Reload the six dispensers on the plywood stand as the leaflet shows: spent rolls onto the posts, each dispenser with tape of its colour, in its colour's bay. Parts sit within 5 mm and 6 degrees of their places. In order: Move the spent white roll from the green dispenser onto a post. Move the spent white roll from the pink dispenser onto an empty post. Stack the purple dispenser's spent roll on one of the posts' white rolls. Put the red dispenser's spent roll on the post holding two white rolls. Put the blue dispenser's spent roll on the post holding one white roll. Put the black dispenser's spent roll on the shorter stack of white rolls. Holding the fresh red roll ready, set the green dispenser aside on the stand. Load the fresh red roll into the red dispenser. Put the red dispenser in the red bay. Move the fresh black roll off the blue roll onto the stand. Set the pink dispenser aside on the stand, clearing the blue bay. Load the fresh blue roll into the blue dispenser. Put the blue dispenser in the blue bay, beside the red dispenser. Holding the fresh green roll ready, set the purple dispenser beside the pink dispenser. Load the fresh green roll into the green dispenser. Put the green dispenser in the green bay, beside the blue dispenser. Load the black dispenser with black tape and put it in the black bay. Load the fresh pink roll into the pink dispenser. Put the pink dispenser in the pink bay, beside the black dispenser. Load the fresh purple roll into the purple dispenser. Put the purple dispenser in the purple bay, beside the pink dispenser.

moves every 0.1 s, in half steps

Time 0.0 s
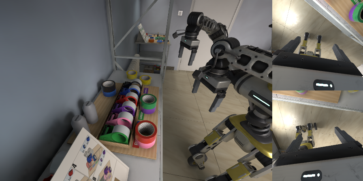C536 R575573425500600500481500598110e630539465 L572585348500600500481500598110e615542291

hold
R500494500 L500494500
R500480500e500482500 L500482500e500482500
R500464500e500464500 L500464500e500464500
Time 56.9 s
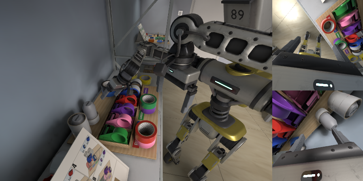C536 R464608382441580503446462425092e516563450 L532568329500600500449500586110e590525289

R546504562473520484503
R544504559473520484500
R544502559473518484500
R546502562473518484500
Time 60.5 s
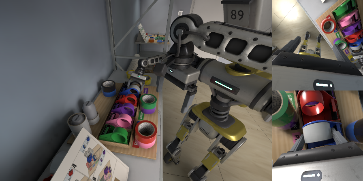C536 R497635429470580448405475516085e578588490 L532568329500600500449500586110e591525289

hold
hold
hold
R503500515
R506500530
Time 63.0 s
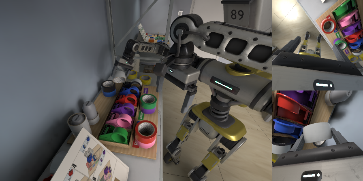C536 R472602421456588480425452455085e547573482 L532568329500600500449500586110e590525289

R445498445525480518500
R445500445525480516500
R445500445525482516500
R447498445525482518500e448480449
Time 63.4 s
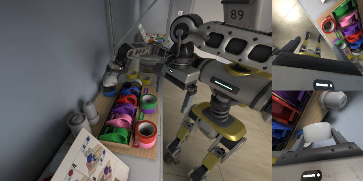C536 R459602408448585490439454435085e532570472 L532568329500600500449500586110e590525289

R449498445523480517500
R452498448523480515500
R458504450525480516500
R460504452525480518500
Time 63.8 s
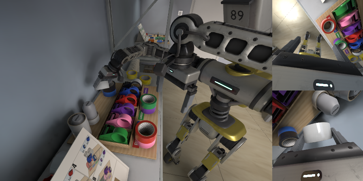C536 R449602397439579496456462419085e522566461 L532568329500600500449500586110e591526289

R463504453525480518500
R467506454525480516500
R471508457525480516500
R474508459523480517500
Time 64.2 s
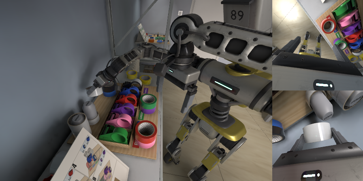C536 R441603387430571501473475407085e516565450 L532568329500600500449500586110e591526289

R476508460523480517500
R478510460525480516500
R480510461525480516500
R482510463525482516500
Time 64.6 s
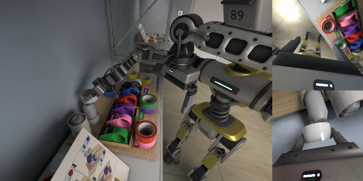C536 R437605379422563502488489401085e513566442 L532568329500600500449500586110e591526289

R485508468519484515500e492496474
R489508477514488509500
R494502488509494506500
R499500496
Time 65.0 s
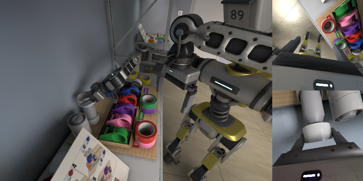C536 R434607374417556502498500400085e511566437 L532568329500600500449500586110e591526289

hold
hold
R500516500
R498530502
R498538502
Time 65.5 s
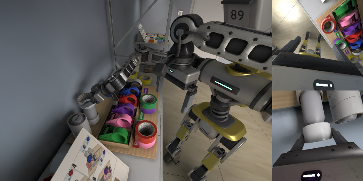C536 R434610374417556502498500400085e511567437 L532568329500600500449500586110e591526289

R498542500500500502500
R498552500
R498556500
R500560500
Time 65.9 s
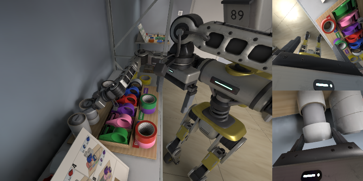C536 R434621374417555502498500400085e510572435 L532568329500600500449500586110e591526289

R500562500
R502550500
R502532500
R500516500
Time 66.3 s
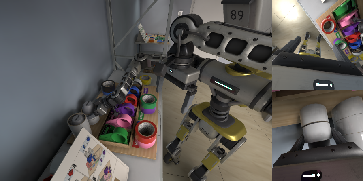C536 R434631374417555502498500400085e510577434 L532568329500600500449500586110e591526289

hold
hold
hold
R500500500
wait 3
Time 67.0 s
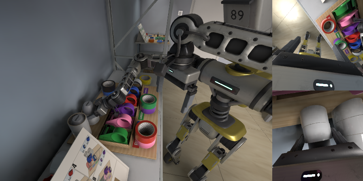C536 R434632374417555502498500400085e510577434 L532568329500600500449500586110e591526289

R498500500500500500510
R498500500500500500507
R500500500
hold
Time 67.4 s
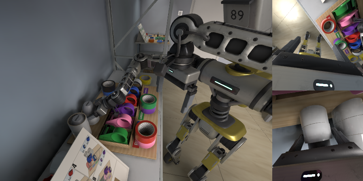C536 R434632374417555502498500400092e510577433 L532568329500600500449500586110e591526289

R502494500
R506480499
R516460500
R534440502
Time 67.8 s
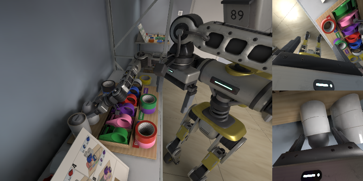C536 R436628374417555502498500400092e510575435 L532568329500600500449500586110e591526289

R549434509495504497500
R556446523486510491500
R558464535480516487500
R552476540477520485500
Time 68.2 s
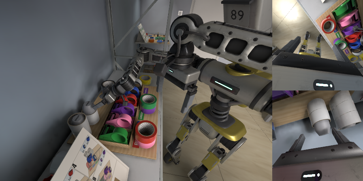C536 R449615379421561502489489401092e513570445 L532568329500600500449500586110e590526289

R550480542475520482500
R550482542473520482500
R548484544473522484500
R548484544475522484500
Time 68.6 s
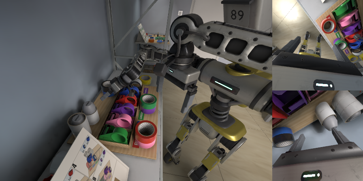C536 R460611389429571500471472408092e519570456 L532568329500600500449500586110e590526289

R549484546475520482500
R551486548475520482500
R554488553475520482500
R555490557475520482500
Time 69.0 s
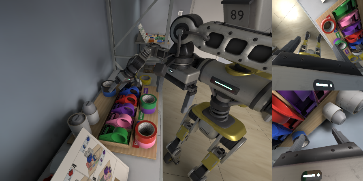C536 R472608400439579496454460421092e528570468 L532568329500600500449500586110e591526289

R554492561475520484500
R556496568475520484500
R558498572475520482503
R555502574475520482500e597526553
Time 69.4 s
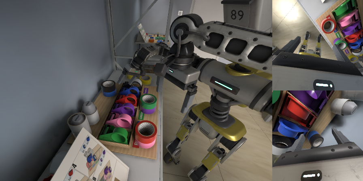C536 R485607415448585489438453438095e546573482 L532568329500600500449500586110e590526289

R552506571475518484500e596532540
R543508563475518484500
R536512557475520482500
R531514554475520482500
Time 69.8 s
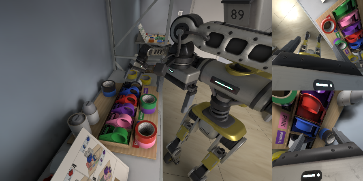C536 R493609428455587480425451455095e566579489 L532568329500600500449500586110e590525289

R526514549475520484500
R523516544475520484500
R521516542475520482500e543524499
R518516539475520482500
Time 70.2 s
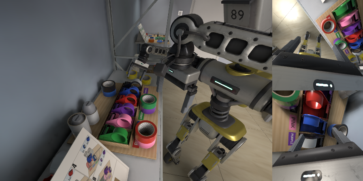C536 R499612439463587467413455480095e579584490 L532568329500600500449500586110e590525289

R514518536475520484500
R512518536475520484500
R513518534475520482500
R513518534475518482500
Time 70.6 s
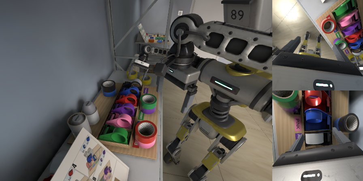C536 R502616446468584456406466502095e586587490 L532568329500600500449500586110e590525289

R511518531477518485500
R509514525482514490500
R506508518489510493500
R504504511495506495500
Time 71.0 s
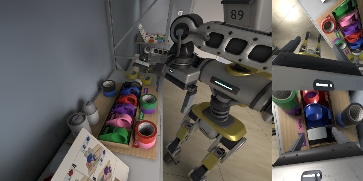C536 R504619451470580449405473514095e591589489 L532568329500600500449500586110e590525289

hold
hold
R496512499500500500500
R493526496e498514498
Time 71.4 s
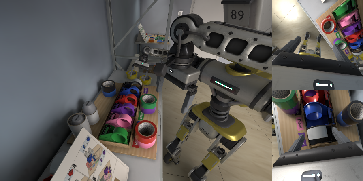C536 R504621452470580448405475515095e591589489 L532568329500600500449500586110e590525289

R491538496e495516497
R488546497e494508499
R490544498
R492538498
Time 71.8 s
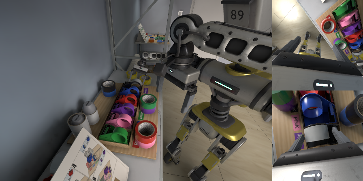C536 R501630451470580448405474515095e589591489 L532568329500600500449500586110e591526289

R496530499
R498524500
R498514500
hold
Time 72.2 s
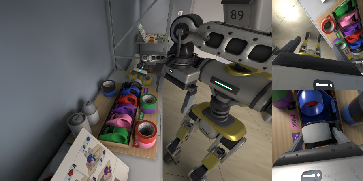C536 R501635451470580448405474515095e589592488 L532568329500600500449500586110e591525289

hold
R500498500500500500475
hold
R500500500
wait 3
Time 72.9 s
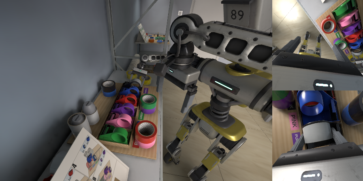C536 R501635451470580448405474515085e589592488 L532568329500600500449500586110e591525289

R503500515
R506500530
R506500536
R505500534
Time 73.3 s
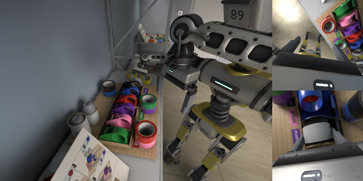C536 R502635455470580448405474515085e590592488 L532568329500600500449500586110e591525289

R503496523
R502490511
R501478504
R500464502
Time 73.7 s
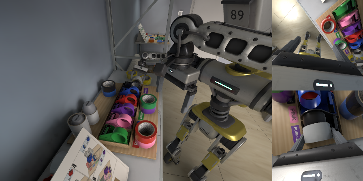C536 R502632459470580448405474515085e591591488 L532568329500600500449500586110e591526289

R498444502502498500500e493494503
R493424505503496503500
R478420505513490507500
R463428502522486511500
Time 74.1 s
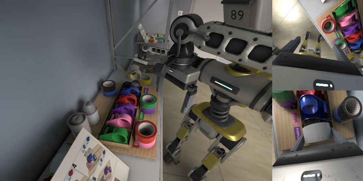C536 R500617460470582451405471510085e587588490 L532568329500600500449500586110e590526289

R453442491526482514500
R448456478527480516500
R445470461527482516500
R445480445527482516500e434482493
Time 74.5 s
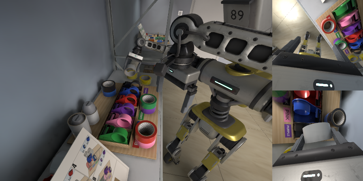C536 R489607455466587464409461490085e574581490 L532568329500600500449500586110e591526289

R443490434527482516500e427482488
R441496427527482516500
R441500425528480514500
R441500423528480514500
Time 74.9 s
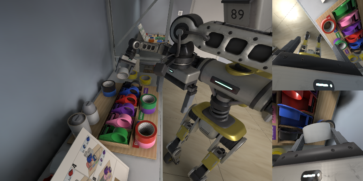C536 R476605440461589478417455467085e557576487 L532568329500600500449500586110e590525289

R441498423527482516500
R441498423527482516500
R441498423527480516500
R439498423527480516500
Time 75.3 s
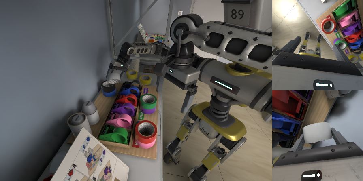C536 R462605422453587490429455446085e539571477 L532568329500600500449500586110e590525289

R443498424527482516500
R447498427527482516500
R452500432528482514500
R457500435526482514500e452488438
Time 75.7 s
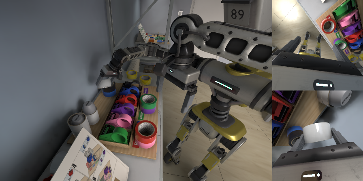C536 R450605406443582501443461428085e524569463 L532568329500600500449500586110e590525289

R462502440525480516500e463484445
R468500444527480516500e467490445
R471500444527480516500
R473502445527482516500
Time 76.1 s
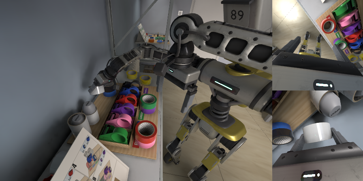C536 R442605393434574508459472413085e516567450 L532568329500600500449500586110e591525289

R477502448527482516500
R478504450528480514500
R480504450528480514500
R480502450528482514500
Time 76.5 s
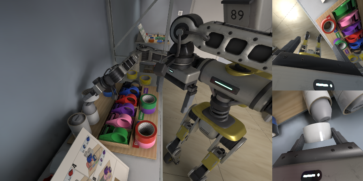C536 R437606381424564512475488404085e511567439 L532568329500600500449500586110e591525289

R483502457522484513500
R489502469516488510500
R495500485509494506500
R499500496
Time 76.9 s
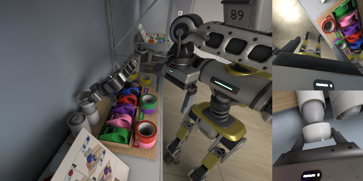C536 R435606374418556513484500401085e509567432 L532568329500600500449500586110e591525289

hold
R500500500
R500502500
R498512500
R498526500
